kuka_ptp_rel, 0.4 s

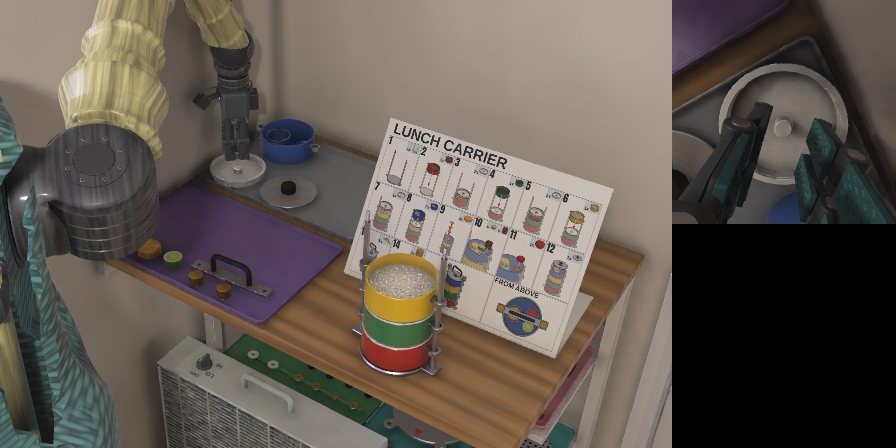R joints 112 11 -15 75 16 -38 64, 846 -475 932, 0 1 -100, 100 -4 0, 31. Torso joints 815. Base. Camera -882 -269 1985, 79 -20 -59, -23 -97 2

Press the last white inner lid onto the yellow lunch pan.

PTP_REL {A1 -3.71, A2 0.75, A3 0.88, A4 -2.39, A5 0.44, A6 1.28, A7 -0.38}
